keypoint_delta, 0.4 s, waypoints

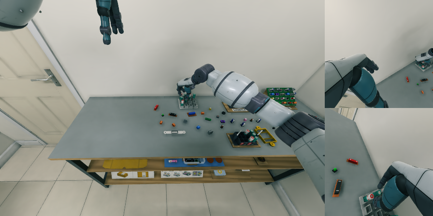R 154 528 673, 9 99 9, -68 0 73, 17, tips 21 33 154, 23 84 155, 9 55 93. L -168 93 465, 0 100 0, 2 0 -100, 119, tips 21 14 152, 30 -130 154, 6 -130 154. Base. Camera 646, 0 70 72, 100 0 0

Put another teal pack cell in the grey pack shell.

R501529499495501503501501496t500504500i500498500m500500499 L500500500 B500500500
